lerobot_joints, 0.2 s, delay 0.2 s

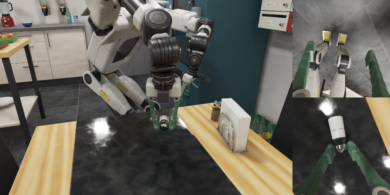R joints -17 145 -5 68 -20 60 18, 626 -610 849, -7 17 -98, 90 43 1, 32. L joints 117 -7 -97 76 -84 9 172, 458 -53 693, -29 0 -96, 0 -100 0, 124. Torso joints 278. Camera 921 -1183 1222, -49 78 -40, 85 52 -3
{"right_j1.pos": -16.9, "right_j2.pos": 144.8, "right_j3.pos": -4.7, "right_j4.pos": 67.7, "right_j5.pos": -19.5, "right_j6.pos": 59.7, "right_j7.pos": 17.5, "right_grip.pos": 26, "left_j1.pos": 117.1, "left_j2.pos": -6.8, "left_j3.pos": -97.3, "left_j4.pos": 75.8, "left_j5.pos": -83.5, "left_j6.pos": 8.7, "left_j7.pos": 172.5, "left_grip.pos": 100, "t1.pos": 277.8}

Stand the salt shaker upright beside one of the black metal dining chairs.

{"right_j1.pos": -5.5, "right_j2.pos": 144.0, "right_j3.pos": -2.5, "right_j4.pos": 84.2, "right_j5.pos": -34.1, "right_j6.pos": 35.4, "right_j7.pos": 10.5, "right_grip.pos": 0, "left_j1.pos": 117.2, "left_j2.pos": -6.7, "left_j3.pos": -97.3, "left_j4.pos": 76.1, "left_j5.pos": -83.6, "left_j6.pos": 8.7, "left_j7.pos": 172.6, "left_grip.pos": 100, "t1.pos": 277.1}
